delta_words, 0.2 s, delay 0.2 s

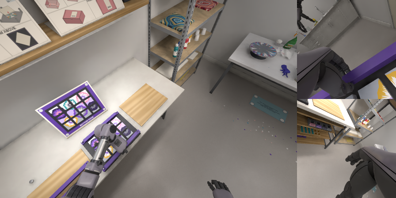R 322 775 -83, 16 99 -3, 3 3 100, 96, tips 15 -12 123, 26 105 124, 5 106 125, -16 106 122, -40 102 103. L -181 901 163, 7 100 5, -77 2 63, 18, tips 14 -29 124, 22 -62 126, 5 -62 125, -12 -43 56, -28 -40 51. Base. Camera 956, 0 85 53, 100 0 0

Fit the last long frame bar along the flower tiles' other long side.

R right 1t500500500r500500500 L right 1 down 5 away 2 tipnear 1 tipleft 1 close 15t504473490i499514495m500512495r500500500l500500500 B500500500
